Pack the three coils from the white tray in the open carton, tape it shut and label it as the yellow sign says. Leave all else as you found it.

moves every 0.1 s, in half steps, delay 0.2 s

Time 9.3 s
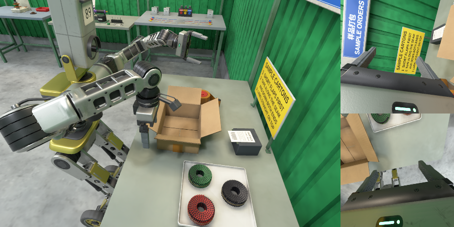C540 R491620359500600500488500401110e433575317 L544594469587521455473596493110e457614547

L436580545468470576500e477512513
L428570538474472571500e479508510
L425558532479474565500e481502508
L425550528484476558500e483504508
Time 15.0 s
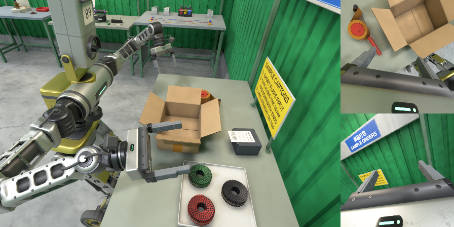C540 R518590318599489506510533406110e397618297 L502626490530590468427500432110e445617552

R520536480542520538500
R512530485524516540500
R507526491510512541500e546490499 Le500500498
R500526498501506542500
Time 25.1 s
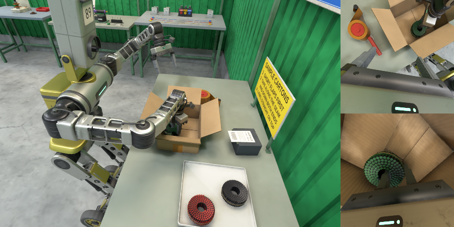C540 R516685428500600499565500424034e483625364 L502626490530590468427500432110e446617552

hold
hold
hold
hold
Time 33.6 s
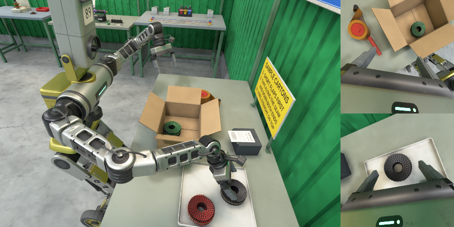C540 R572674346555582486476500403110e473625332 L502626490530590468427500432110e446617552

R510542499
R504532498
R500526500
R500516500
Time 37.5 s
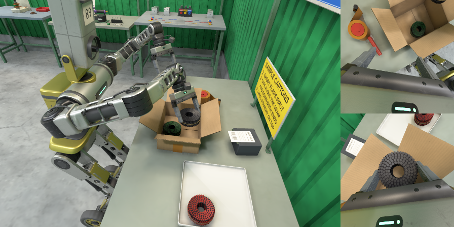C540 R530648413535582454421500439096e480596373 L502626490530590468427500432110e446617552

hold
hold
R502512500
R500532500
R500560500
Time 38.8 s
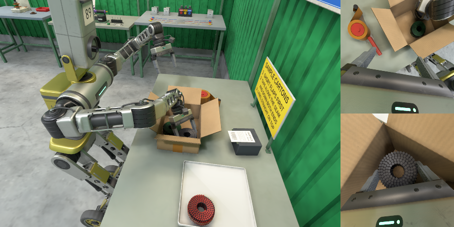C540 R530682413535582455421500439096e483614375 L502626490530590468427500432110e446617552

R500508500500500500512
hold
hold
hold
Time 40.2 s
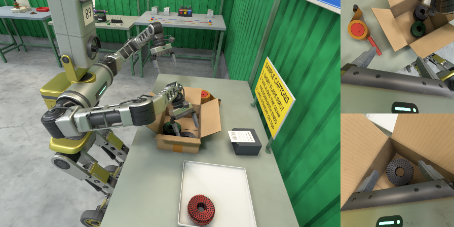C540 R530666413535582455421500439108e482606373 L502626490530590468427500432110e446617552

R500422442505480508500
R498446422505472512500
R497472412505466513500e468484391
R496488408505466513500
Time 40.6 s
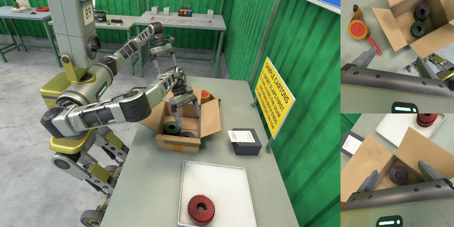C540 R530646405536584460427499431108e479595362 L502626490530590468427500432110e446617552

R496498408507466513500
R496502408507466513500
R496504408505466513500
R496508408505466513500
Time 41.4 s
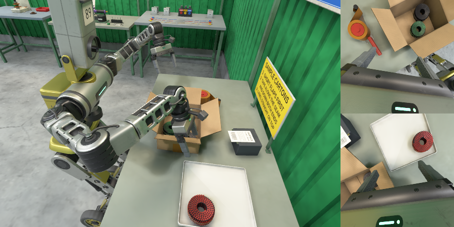C540 R529644363532594489474497403108e458601318 L502626490530590468427500432110e446617552

R511562414503484506500
R511570418503488506500
R512572422500490504500
R512568428500492502500e487526487
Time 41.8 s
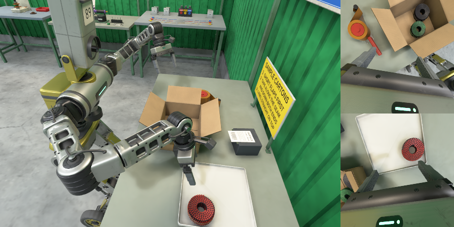C540 R530656343528596496488499401108e451610310 L502626490530590468427500432110e446617552

R508552447500494502500e491514493
R504532465500496502500
R502514484
hold
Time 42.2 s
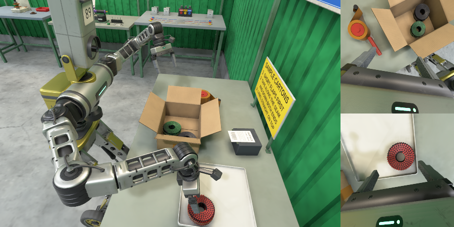C540 R532668331526596498493500400108e450613309 L502626490530590468427500432110e446617552

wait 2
R500500500
R502502500
R508510499
R516520498
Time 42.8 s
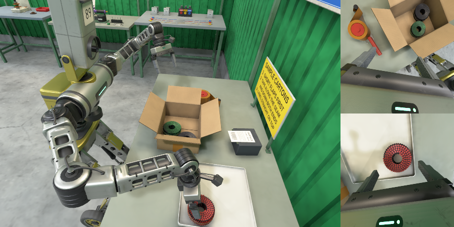C540 R533670329526597498494500400108e449614308 L502626490530590468427500432110e446617552

R524536495
R526548495
R518548496
R508540499
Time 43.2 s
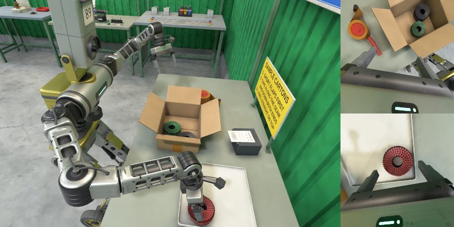C540 R537676328526597498494500400108e454617311 L502626490530590468427500432110e446617552

R502532500
R500526500
R500516500
R500508500
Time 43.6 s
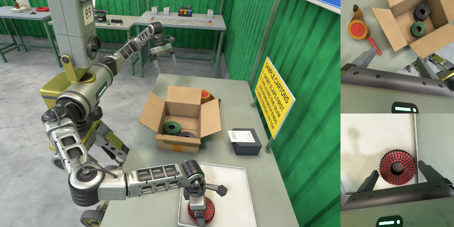C540 R538684328526597498494500400108e455620312 L502626490530590468427500432110e446617552

hold
hold
R500500500500502500479
hold
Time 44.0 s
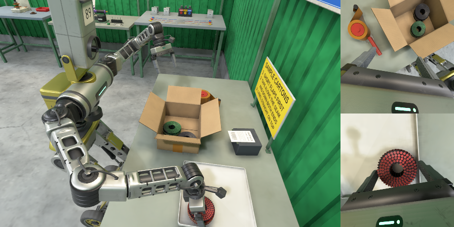C540 R538686328526597498494500400108e455621312 L502626490530590468427500432110e446617552

hold
hold
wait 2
R500482502
R500460504500498500500
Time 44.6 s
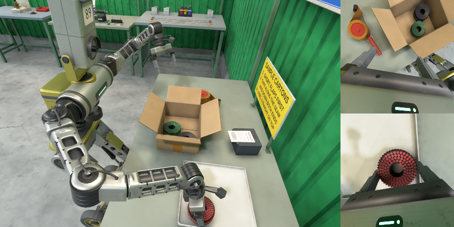C540 R538686328526597498493500400097e455621312 L502626490530590468427500432110e446617552

R502430518500494498500
R500408534500490500500e498460502
R499398546500488500500e505454508
R498398553500488500500e507456511
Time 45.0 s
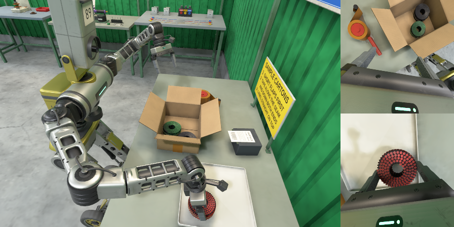C540 R538673331526597499497500400097e455616312 L502626490530590468427500432110e446617552

R498402557500488500500e512458517
R498404561500486500500
R500416572500484500500
R499432585500482500500
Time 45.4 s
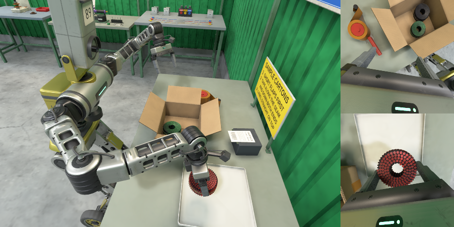C540 R538652343526597501507500400097e457607315 L502626490530590468427500432110e446617552

R497454599500482500500
R495470607502482500500e530478539
R496486611502482500500e533480545
R498494611500484498500
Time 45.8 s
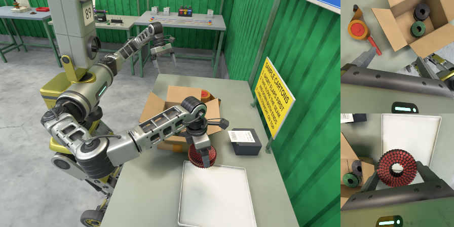C540 R537642364525597505520500402097e463602323 L502626490530590468427500432110e446617552

R496500613500484500500
R496498613500482500500
R496498611500482500500
R496498611500482500500e529490567
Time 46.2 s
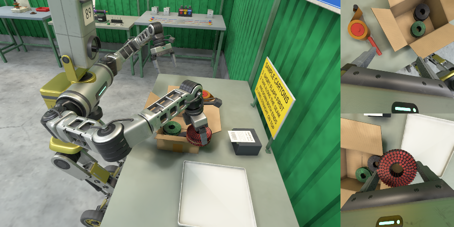C540 R536641388524597508533500405097e471600335 L502626490530590468427500432110e446617552

R496498613502482500500e528490573
R496496613502484498500e526494578
R496498611500484498500e523498582
R496498611500482500500e518498589
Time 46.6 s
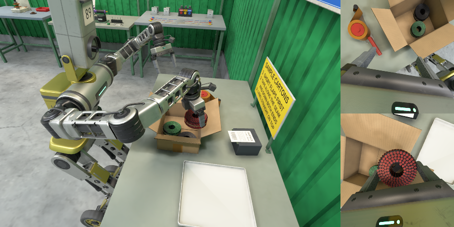C540 R536641412523597511544500410097e478598351 L502626490530590468427500432110e446617552

R496498611500482500500e514502595
R496498609500484500500e506504596
R495514601502484498500e505514588
R496530589502486498500e500520574
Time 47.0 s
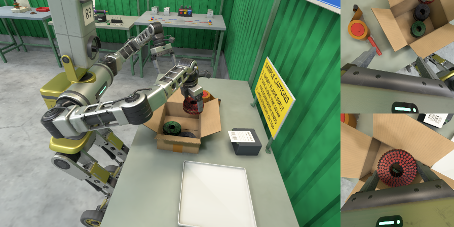C540 R535641433521597514554500416097e480598366 L502626490530590468427500432110e446617552

R498538555500492500500e499522546
R500536522500496500500e502518518
R500522502e502510498
hold
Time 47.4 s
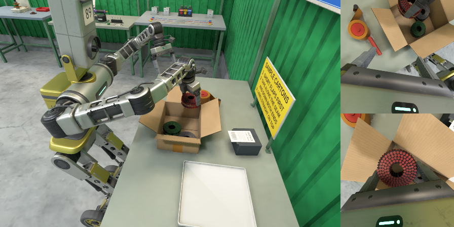C540 R534648449520597515561500421097e481602382 L502626490530590468427500432110e446617552

hold
hold
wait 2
R500512500
R500532500
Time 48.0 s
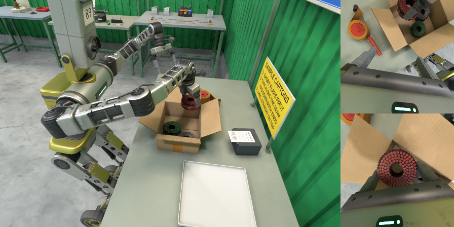C540 R534650449520597516561500421097e481604382 L502626490530590468427500432110e446617552

R500560500
R500580500
R498592500e508544495
R498594500e506544499
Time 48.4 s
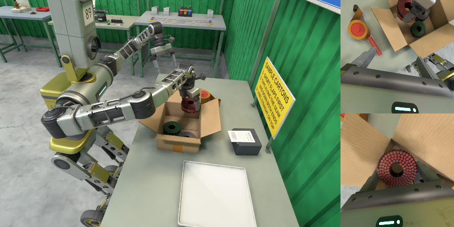C540 R534660449520597516561500421097e482610381 L502626490530590468427500432110e446617552

R498582500e502538498
R500564500
R500546500
R500530500
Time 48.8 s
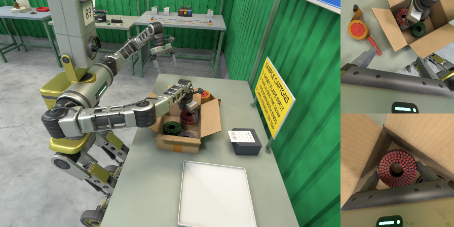C540 R534679449520597516561500421097e483619381 L502626490530590468427500432110e446618552

R498516500
R498506500500500500511
R500502500
hold
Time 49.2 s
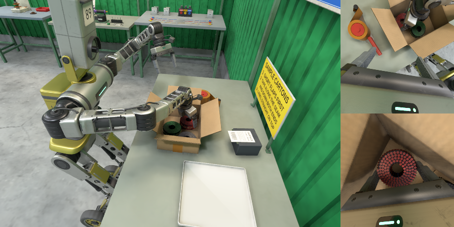C540 R534685449520597516561500421097e483621381 L502626490530590468427500432110e446618552

hold
hold
hold
R500482500
R500460500
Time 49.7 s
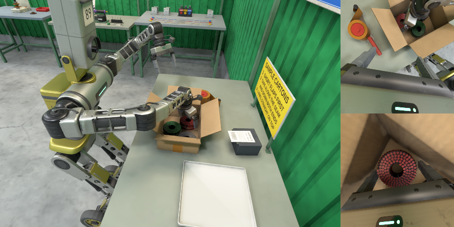C540 R534685449520597516561500421108e483621381 L502626490530590468427500432110e446618552

R500430500
R500408498e498446496
R498394496
R495390490500504502500
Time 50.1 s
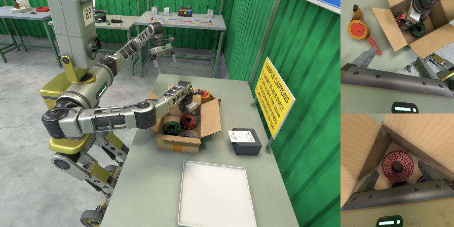C540 R534674449520597516561500421108e483617381 L502626490530590468427500432110e446618552

R487398469498508504500
R478410446497514506500 L502502500500500500490
R466434425497518508500e493454434 L508512503496502496500
R458456410495522511500e487460417 L517526508489506493476
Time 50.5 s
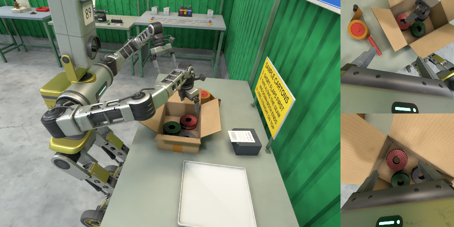C540 R531649443519597514557500418108e482603375 L502626490530590468427500432100e446617552

R455476398495526513500 L528544513483510488500
R455488396495528513500 L538558516476512484475
R452492395495528513500 L544566519474512481500
R450492395494526515500e471490415 L546566519472514479476
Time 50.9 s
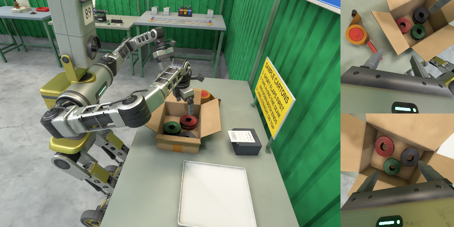C540 R522642422513599508541502409108e478597356 L508635492534583455422498437050e434617555

R452492395494526515500e465490419 L545566521472514481500
R453498396494528515500e461496422 L547568521472512481481
R456520406495526513500e464510425 L547566509474512479500
R463548421495520511500 L547562491476512479495
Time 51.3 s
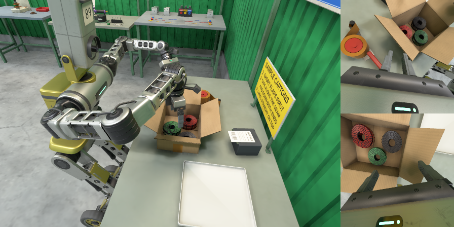C540 R513641403506600503524501403108e473595342 L516648496539568438417497445012e428617556

R479580454497512508500 L544548459480510484500
R495594487 L537532434487508489500
R500580500 L525516435491506495500
R500554502 L515506456496502496500
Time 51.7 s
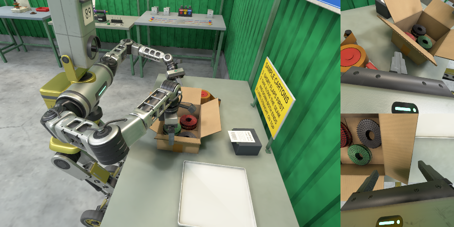C540 R507653389500600500512500401108e467600329 L526660491541551424412499452000e434620555

R498526500 L506502479
hold
hold
hold
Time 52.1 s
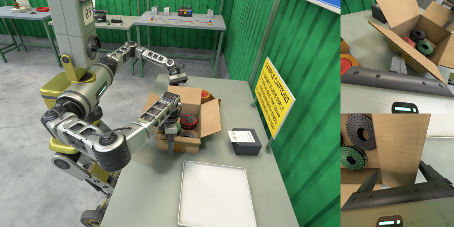C540 R507662389500600500512500401108e469606328 L529661483541548422412500453000e441623553

L499486494
L498470486
L497450476
R500498502 L496436466
R501490512 L493436451
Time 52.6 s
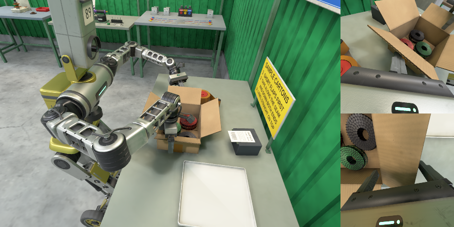C540 R507662389500600500512500401108e469606328 L529657481541548422412500453000e441622553

R503478524e508480519 L491446437
R503462532 L490470425
R504450536 L489494419
R503446546500494500500 L489520421
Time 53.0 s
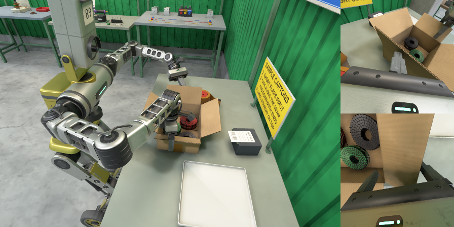C540 R507660392500600500512500401108e470604330 L528646472541549423412500453000e444622553

R502446556500490500500 L490538429e540508484
R504454570500486500500 L492558445e535508484
R505466580500486500500 L494570460
R503486588500484500500 L496568480
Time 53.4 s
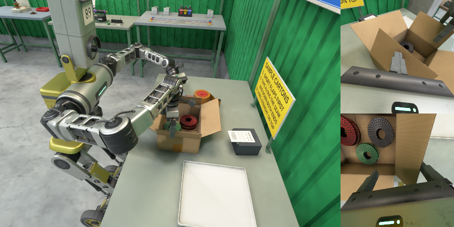C540 R508648403500600500517500401108e474597342 L525650454541548423412501453000e454624549

R504504590500482498500 L498556496
R501528584500482498500e520508570 L498534504
R500548574502484500500e517518561 L500518504
R502566558502488500500
